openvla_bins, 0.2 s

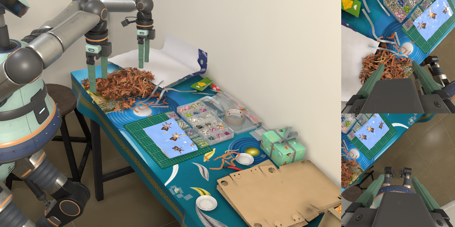R -222 -99 1452, -4 83 56, -27 53 -81, 80. L -108 -207 1884, -4 92 38, -19 37 -91, 80. Camera 1808, 4 -83 -56

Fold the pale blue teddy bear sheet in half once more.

128 128 128 128 128 128 255 134 155 137 115 134 134 255
